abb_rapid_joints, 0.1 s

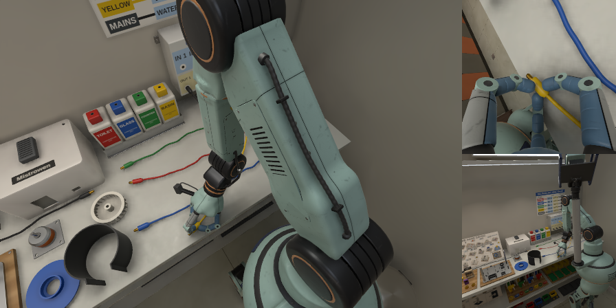R joints -6 38 142 83 37 -8, 228 175 7, -20 58 -79, 26 -74 -62, 14, tips 0 -15 130, 14 6 132, -14 6 132. Torso joints 307. Base. Head -32 58. Camera 28 173 695, 45 -28 -85, -53 -85 0
MoveAbsJ [-5.5,37.6,141.7,83.0,36.7,-8.0], vmax, fine, tool0;
g_MoveTo 14.0;
Set_thumb [0.0,-14.9,130.4];
Set_index [13.8,5.8,132.1];
Set_middle [-14.1,5.8,131.5];
Set_torso [307.1];
Set_base [0.0,0.0,0.0];
Set_head [-31.9,57.9];

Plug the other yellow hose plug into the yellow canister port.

MoveAbsJ [-5.5,37.6,141.7,82.9,36.7,-8.0], vmax, fine, tool0;
g_MoveTo 0.5;
Set_thumb [0.0,-10.9,129.4];
Set_index [4.8,2.8,127.1];
Set_middle [-5.1,3.8,126.5];
Set_base [0.2,0.0,0.0];
